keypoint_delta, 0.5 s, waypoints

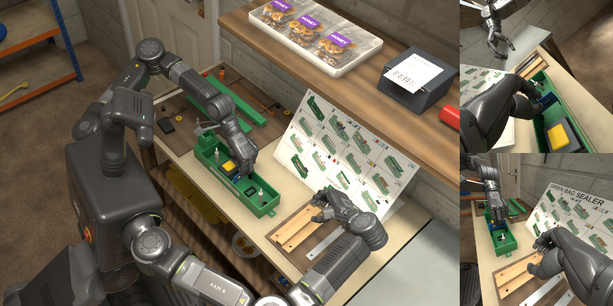R 237 1049 654, -46 86 23, 17 -17 97, 35, tips 15 22 124, 21 72 125, 4 72 125, -12 73 122, -28 74 109. L 38 1119 844, 10 99 -12, -60 15 79, 0, tips 17 -39 124, 24 -53 126, 6 -50 125, -10 -43 56, -22 -42 51. Base. Camera 2000, 0 77 63, 100 0 0

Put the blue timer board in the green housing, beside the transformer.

R500500501499500495500499504t500499500i500500500m500500500r500500500 L503503500498501500494501498t499484494i498508496m499508495r500500500l500500500 B500500500
